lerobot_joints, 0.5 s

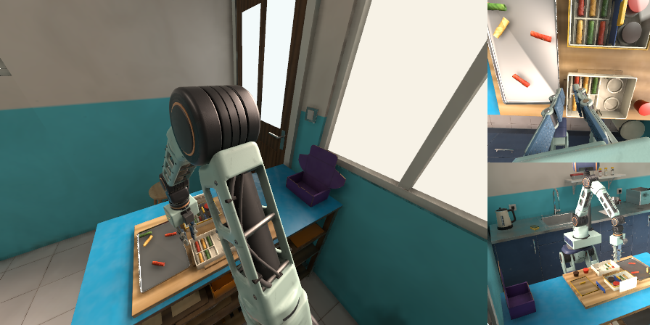R joints -6 23 5 115 -3 43 -4, 451 80 105, -1 0 -100, 29 -96 0, 21. Torso joints 346. Base. Camera -2 91 687, 75 -42 -51, -49 -87 0
{"j1.pos": -6.1, "j2.pos": 22.6, "j3.pos": 5.4, "j4.pos": 115.3, "j5.pos": -2.7, "j6.pos": 42.6, "j7.pos": -3.6, "grip.pos": 16, "t1.pos": 346.4, "forward.pos": 0.0, "left.pos": 0.0, "turn_left.pos": 0.0}

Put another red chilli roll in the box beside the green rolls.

{"j1.pos": -12.3, "j2.pos": 26.2, "j3.pos": 11.1, "j4.pos": 110.3, "j5.pos": -6.6, "j6.pos": 44.3, "j7.pos": -9.6, "grip.pos": 16, "t1.pos": 346.4, "forward.pos": 0.0, "left.pos": 0.1, "turn_left.pos": 0.0}
